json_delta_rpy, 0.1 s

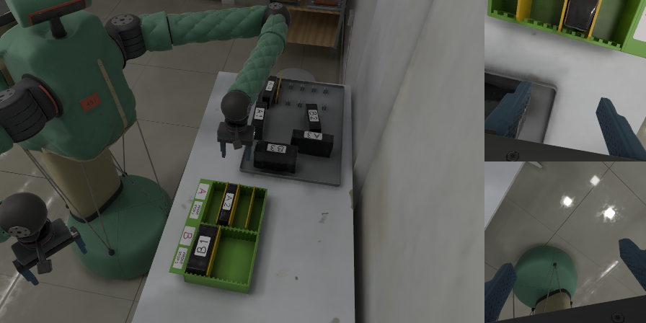R 484 -499 234, 0 0 -100, -32 -95 0, 110. L 622 90 136, 0 -1 -100, -94 -35 0, 70. Camera 1077 -668 1104, -33 58 -75, 86 50 1

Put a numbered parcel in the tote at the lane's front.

{"right": {"position": {"x": 0.0, "y": -0.1, "z": 0.0}}, "left": {"position": {"x": -5.2, "y": 23.0, "z": 0.0}, "rotation": {"roll": 0.1, "pitch": 0.0, "yaw": 0.2}}}
